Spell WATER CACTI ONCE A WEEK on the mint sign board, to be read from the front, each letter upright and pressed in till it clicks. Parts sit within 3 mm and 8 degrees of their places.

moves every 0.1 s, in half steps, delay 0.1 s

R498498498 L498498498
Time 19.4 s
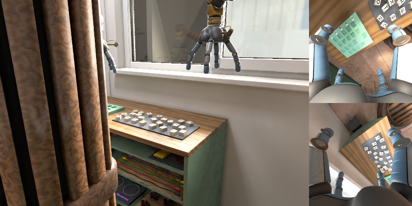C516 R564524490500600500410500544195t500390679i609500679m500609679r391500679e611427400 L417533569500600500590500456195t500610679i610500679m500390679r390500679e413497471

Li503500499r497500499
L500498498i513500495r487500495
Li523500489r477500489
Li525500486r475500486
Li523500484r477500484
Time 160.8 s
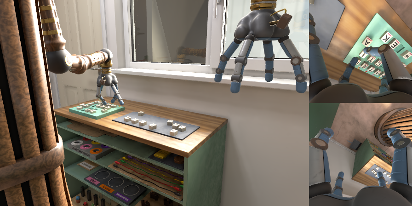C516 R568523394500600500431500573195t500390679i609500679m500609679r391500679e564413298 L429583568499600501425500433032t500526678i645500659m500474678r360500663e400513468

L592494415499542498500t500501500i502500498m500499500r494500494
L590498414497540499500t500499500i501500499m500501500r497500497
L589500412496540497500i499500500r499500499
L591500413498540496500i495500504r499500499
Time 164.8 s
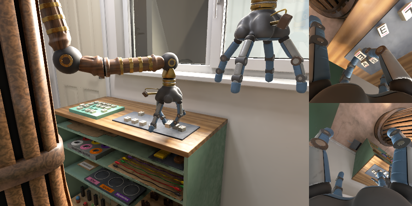C516 R569523394500600500431500573195t500390679i609500679m500609679r391500679e564413298 L514587487500600500422500562023t500521679i634500667m500478679r365500667e414512460

L407492572
L400494576500498500500
L400496576
L402498575
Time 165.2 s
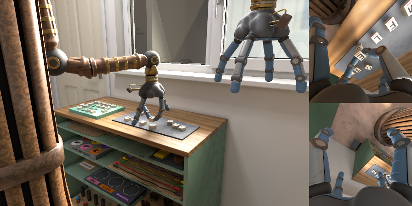C516 R568523394500600500431500573195t500390679i609500679m500609679r391500679e564413298 L493585503501600500421501562023t500521679i634500668m500478679r365500667e400513458

L403498577
L403496577501498502500e463500500
L403496577
L403496577
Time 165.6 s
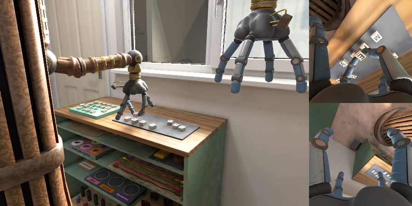C516 R568524394500600500431500573195t500390679i609500679m500609679r391500679e564413298 L472585520500600500421501561023t500521679i634500668m500478679r365500667e390513457

L401498577
L403498577
L402498575
L402498575501498502500
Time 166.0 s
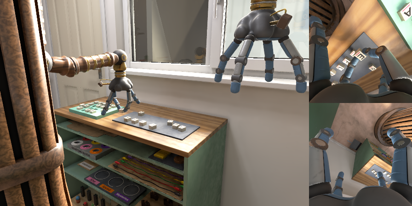C516 R568523394500600500431500573195t500390679i609500679m500609679r391500679e564413298 L450584537500600499421501561023t500521679i634500668m500479679r365500667e385513456

L403496577
L401496577503498501500
L401498577
L403500577
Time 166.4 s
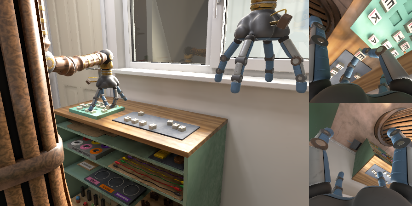C516 R568523394500600500431500573195t500390679i609500679m500609679r391500679e564413298 L428584555500600500420501560023t500521679i634500668m500479679r365500667e387513458

L406502575501498502500
L414506568
L425506559
L446508543
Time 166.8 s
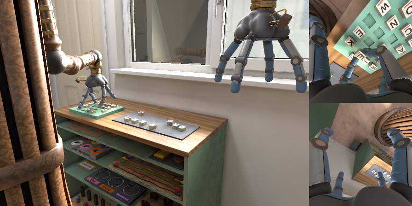C516 R568523394500600500431500573195t500390679i609500679m500609679r391500679e564413298 L409585570501600499420501560023t500521679i634500668m500479679r365500667e396513466

L464508527
L482510512
L495510503
L501506502
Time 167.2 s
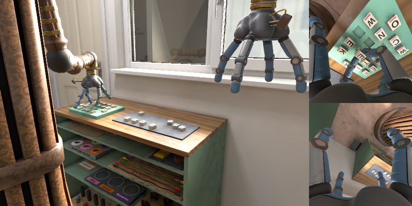C516 R568523394500600500431500573195t500390679i609500679m500609679r391500679e564413298 L402587575500600499420500559023t500521679i634500668m500479679r365500667e401512472

hold
hold
hold
L497512499
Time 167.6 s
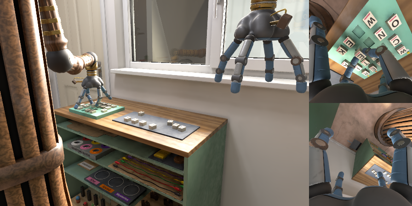C516 R568523394500600500431500573195t500390679i609500679m500609679r391500679e564413298 L402588576500600500420500560023t500521679i634500668m500479679r365500667e401512472

L497524499
L497522499
L498514501502498499500
L497510499
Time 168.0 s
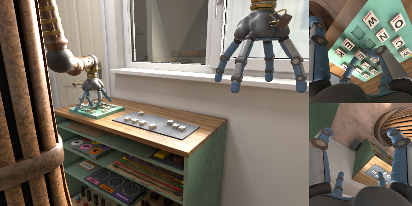C516 R568523394500600500431500573195t500390679i609500679m500609679r391500679e564413298 L402592576500600500419500559023t500521679i634500668m500479679r365500667e401512472

L497506499
hold
L498500501
hold
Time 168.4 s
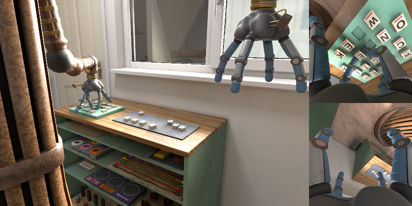C516 R568523394500600500431500573195t500390679i609500679m500609679r391500679e564413298 L402593576500600500419500559023t500521679i634500668m500478679r365500667e401512472

hold
L497502499t500498499i505500496m500502499r496500497
Lt500499500i502500499m500501500r498500499
L497502499t500501500i501500500m500499500r499500500
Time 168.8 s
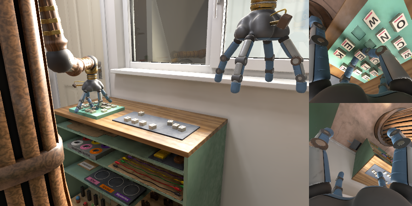C516 R568523394500600500431500573195t500390679i609500679m500609679r391500679e564413298 L402593576500600501419500559023t500521679i634500668m500478679r365500667e401512472

Lt500502500m500499500r501500501
Lt500503500m500498500
L498498501m500498500
L498482501
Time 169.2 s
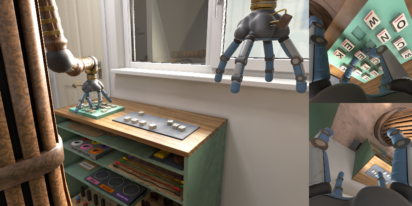C516 R568523394500600500431500573195t500390679i609500679m500609679r391500679e564413298 L402593576500600501419500559026t500523679i633500668m500477679r365500667e401512472

L501466497t500502500i505500497m500497500r496500497
L519466485499494498500t500505500i508500494m500496500r493500494
L544474471499486498500t500504500i510500492r492500493
L568478453498478501500i509500493
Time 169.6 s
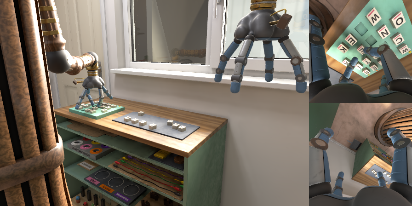C516 R568523394500600500431500573195t500390679i609500679m500609679r391500679e564413298 L406587574500600501417500556034t500527679i638500664m500474679r362500664e400512470

L591478441498472501500r492500493
L603482434499468498500i503500497r491500492
L608488431499466498500i503500497
L609494428499466498500r495500496
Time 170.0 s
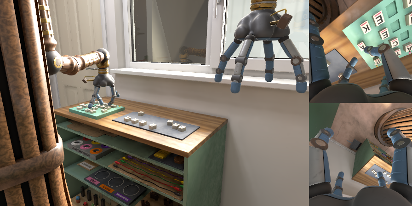C516 R568523394500600500431500573195t500390679i609500679m500609679r391500679e564413298 L427582560499600501407499536036t500528679i643500660m500472679r357500660e393513462

L609498428498466496500i504500496
L610500430496466497500
L612498429497468499500
L611498427499468498500i505500496
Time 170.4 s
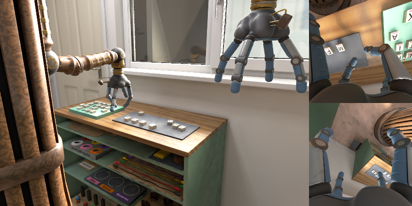C516 R568523394500600500431500573195t500390679i609500679m500609679r391500679e564413298 L452582544499600501400499510036t500528679i643500661m500472679r354500657e391513459

L609498428499466498500
L608498431499466498500i504500497
L610498430498466496500i500500499
L609498428498466496500
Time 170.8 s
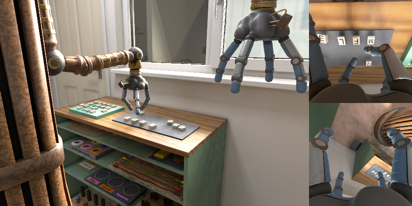C516 R568523394500600500431500573195t500390679i609500679m500609679r391500679e564413298 L477582528499600501401499483036t500528679i647500656m500472679r354500657e396513460

L610496430499466498500i499500500
L608498431499466498500
L607498429499468498500i503500497
L609502428499468498500i503500497e578486500
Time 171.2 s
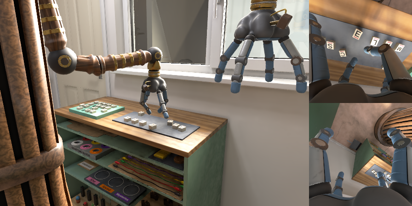C516 R569523394500600500431500573195t500390679i609500679m500609679r391500679e564413298 L502582512499600501409500458036t500528679i641500662m500472679r354500657e408512462

L607506429499466498500i503500497
L600512433499468498500i503500497
L583514447499474498500i503500498
L557518462498482496500
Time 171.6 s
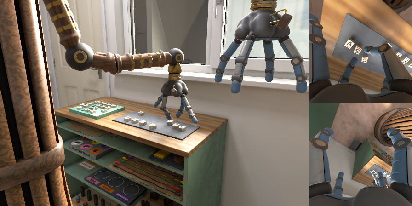C516 R569524394500600500431500573195t500390679i609500679m500609679r391500679e564413298 L525584497499600500423499437036t500528679i638500664m500472679r354500657e425509462

L535518476500490496500i505500496
L515516490501496497500i506500495
L501512497499498498500
hold
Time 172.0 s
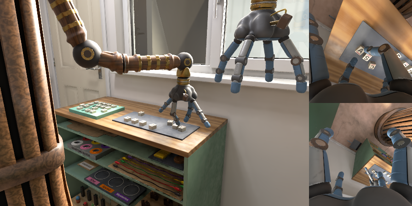C516 R568523394500600500431500573195t500390679i609500679m500609679r391500679e564413298 L532588492499600500428500431036t500528679i644500660m500472679r354500657e433506461

L496500502
hold
hold
L498518501
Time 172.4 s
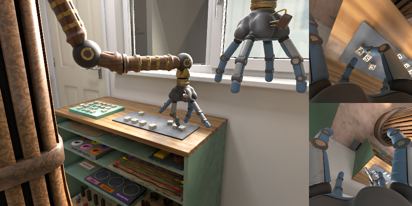C516 R568523394500600500431500573195t500390679i609500679m500609679r391500679e564413298 L532588493500600500428500431036t500528679i644500659m500472679r354500657e433506461

L496536500
L496530500
L498514501t500497500m500503500
L500504500t500494500m500505500
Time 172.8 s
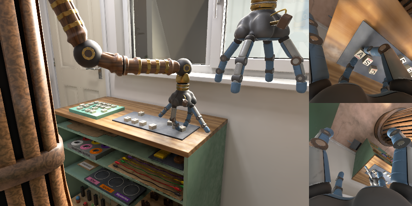C516 R569523394500600500431500573195t500390679i609500679m500609679r391500679e564413298 L532595493500600500428500431036t500528679i644500659m500472679r354500657e434506462

L497500499m500505500
Lt500494500m500506500
Lt500498498i501500499m500504498r501500501
Lt500498498i499500501r504500504
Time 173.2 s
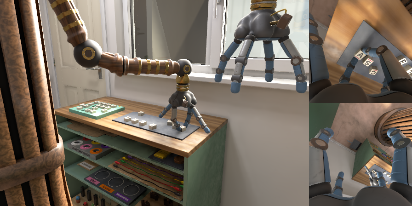C516 R568523394500600500431500573195t500390679i609500679m500609679r391500679e564413298 L532595493500600500428500431029t500523680i644500659m500475680r354500657e434506462

L497496499i498500502m500504497r505500505
L498476501i497500502
L496456502i497500502
L486464508500492500500
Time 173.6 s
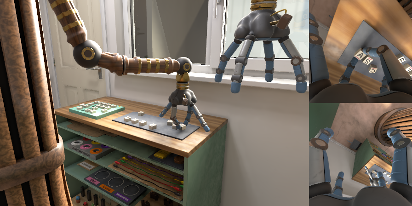C516 R569524394500600500431500573195t500390679i609500679m500609679r391500679e564413298 L532591493500600500428500431029t500524679i641500662m500476679r359500662e433506462

L473482517500482500500i495500503r501500501
L452490533500468500500
L434488550500456500500
L414488564500442500500
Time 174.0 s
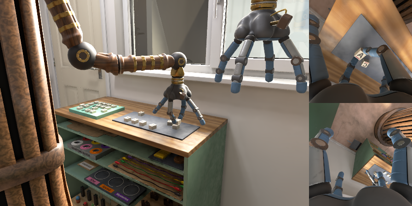C516 R569524394500600500431500573195t500390679i609500679m500609679r391500679e564413298 L525587498501600500442501419029t500524679i636500665m500476679r359500662e428508462

L401490573500432500500
L396494576498430501500
L396496576499430503500
L398498577501430502500
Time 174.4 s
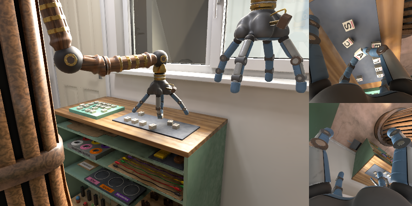C516 R568523394500600500431500573195t500390679i609500679m500609679r391500679e564413298 L503585514501600500490500401029t500524679i636500665m500476679r360500663e414511462

L398498577500430500500
L396498576500430500500
L396498576501430502500
L397496575501430502500
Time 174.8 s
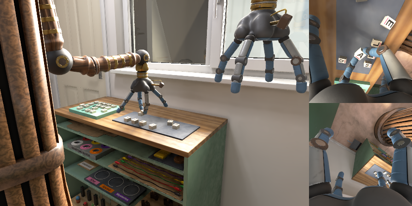C516 R568523394500600500431500573195t500390679i609500679m500609679r391500679e564413298 L481585532501600500544499410029t500524679i636500665m500476679r360500663e403513462

L397498575501430502500
L397496575501430502500
L397496575500432500500
L398498577500432500500
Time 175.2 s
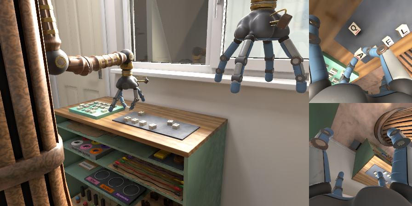C516 R568523394500600500431500573195t500390679i609500679m500609679r391500679e564413298 L458584549500600499585499447029t500524679i636500665m500476679r360500663e399513463

L398498577501430502500
L397496575502430499500
L397498575503430496500
L397498575502430495500
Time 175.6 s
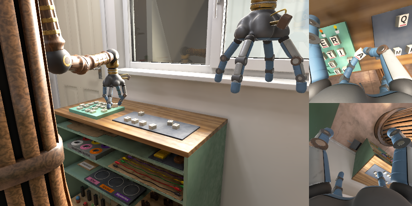C516 R568523394500600500431500573195t500390679i609500679m500609679r391500679e564413298 L435584566502600499600498499029t500524679i636500665m500476679r360500663e400513467

L397498575503430494500e535492538
L397500575504430495500e538490543
L403504572504432495500
L407506567505438497500
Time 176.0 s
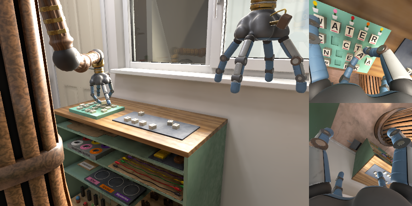C516 R568523394500600500431500573195t500390679i609500679m500609679r391500679e564413298 L413584583507600503585493552029t500524679i636500665m500476679r360500663e407511475

L423506559506448499500
L444506543504462500500
L463508528503476501500
L483510514504490503500
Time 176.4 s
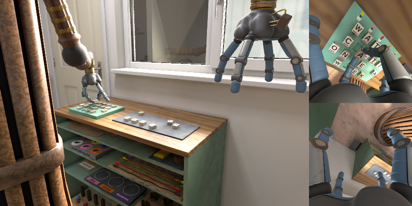C516 R568523394500600500431500573195t500390679i609500679m500609679r391500679e564413298 L398586594508599507561490579029t500524679i636500665m500476679r360500663e412508486

L496510505
L499506498501500502500
hold
L500500500
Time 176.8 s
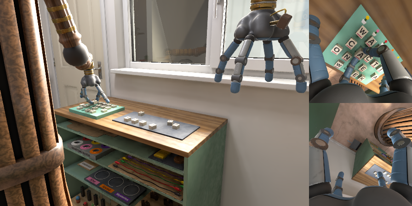C516 R568523394500600500431500573195t500390679i609500679m500609679r391500679e564413298 L396587595506599508559490580029t500524679i636500665m500476679r360500663e413507488

hold
hold
hold
L497512499
L500522500
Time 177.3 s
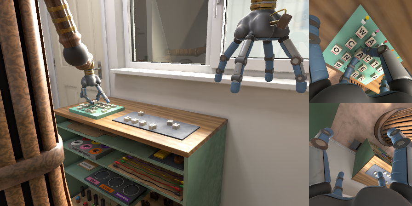C516 R568523394500600500431500573195t500390679i609500679m500609679r391500679e564413298 L397588595506599508559490580029t500524679i636500665m500476679r360500663e413507488

L500520500
L498512501
L497510499
L499508498
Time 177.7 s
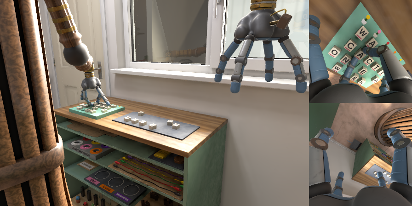C516 R568523394500600500431500573195t500390679i609500679m500609679r391500679e564413298 L397592595506599508559490580029t500524679i636500665m500476679r360500663e413507489

L497504499
L497502499
hold
hold
